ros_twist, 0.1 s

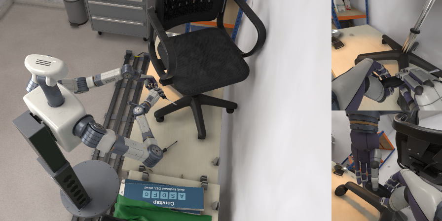R 631 -130 204, 78 7 -62, 61 11 78, 20, tips 15 28 125, 20 64 125, 4 62 125, -12 60 122, -27 60 109. L 634 -89 203, -8 -69 -72, -99 -3 14, 24, tips 16 -27 124, 22 -65 126, 4 -66 125, -12 -61 122, -27 -62 109. Base. Camera -241 -913 1736, 43 36 -83, 66 -75 3

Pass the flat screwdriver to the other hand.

right_twist: {linear: {x: 0.000, y: 0.000, z: 0.000}, angular: {x: 0.00, y: 0.00, z: 0.00}}
right_gripper: {position: 0.006}
right_thumb: {thumb_x: 0.000, thumb_y: 0.000, thumb_z: 0.000}
right_index: {index_x: 0.000, index_y: 0.000, index_z: 0.000}
right_middle: {middle_x: 0.000, middle_y: 0.000, middle_z: 0.000}
right_ring: {ring_x: 0.000, ring_y: 0.000, ring_z: 0.000}
right_little: {little_x: 0.000, little_y: 0.000, little_z: 0.000}
left_twist: {linear: {x: 0.000, y: 0.000, z: 0.000}, angular: {x: 0.00, y: 0.00, z: 0.00}}
left_gripper: {position: 0.024}
left_thumb: {thumb_x: 0.001, thumb_y: 0.063, thumb_z: 0.011}
left_index: {index_x: 0.006, index_y: -0.047, index_z: 0.005}
left_middle: {middle_x: 0.000, middle_y: -0.031, middle_z: 0.005}
left_ring: {ring_x: 0.001, ring_y: -0.022, ring_z: 0.001}
left_little: {little_x: 0.001, little_y: -0.018, little_z: 0.000}
cmd_vel: {linear: {x: 0.000, y: 0.000}, angular: {z: 0.00}}
